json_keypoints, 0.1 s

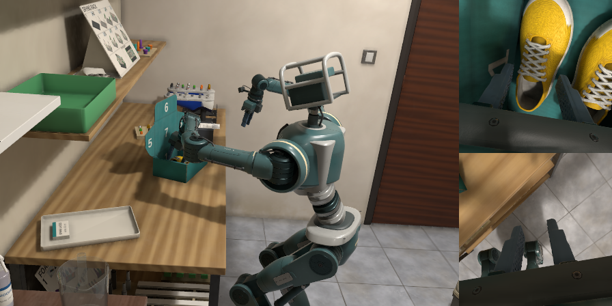R 423 -258 976, 25 0 -97, 0 -100 0, 30. L 605 43 840, 33 5 -94, -93 -15 -33, 56. Base. Camera -425 1524 1630, 42 -82 -38, -87 -48 7
{"right": {"points": [392.7, -257.5, 1092.5, 422.8, -232.6, 976.2, 423.0, -283.0, 976.4]}, "left": {"points": [564.9, 36.8, 953.3, 569.3, 37.9, 827.6, 639.7, 48.9, 852.9]}, "base": [0.0, 0.0, 0.000]}

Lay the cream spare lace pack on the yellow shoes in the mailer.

{"right": {"points": [392.5, -257.6, 1092.6, 422.6, -232.7, 976.3, 422.8, -283.1, 976.5]}, "left": {"points": [562.0, 36.7, 991.5, 566.8, 37.6, 865.8, 637.1, 48.7, 891.3]}, "base": [0.1, -0.2, 0.000]}
